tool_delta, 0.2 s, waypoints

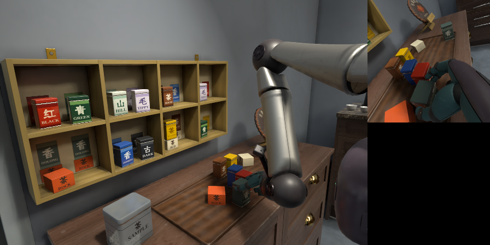R 185 366 654, -56 55 63, 75 0 66, 58, tips 15 10 124, 24 83 125, 6 83 126, -10 40 66, -21 39 60. Base. Camera 1241, -1 22 97, 100 4 0

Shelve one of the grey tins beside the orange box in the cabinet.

R493500504500500500491t500504500i500495500m500495500r500500500l500501500 B500500500
